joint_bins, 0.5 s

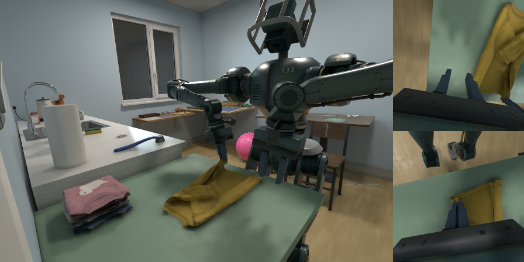R joints 90 44 -108 128 81 -62 84, 329 -90 896, 0 25 -97, -1 97 25, 2. L joints 97 45 -104 106 -83 73 60, 444 161 946, 0 -14 -99, 1 -99 14, 34. Torso joints 403. Base. Camera 897 369 1182, -66 -71 -23, -72 69 -5

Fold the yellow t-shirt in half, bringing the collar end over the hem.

136 74 126 108 137 84 161 0 128 128 128 128 128 128 128 80 128 128 128 128
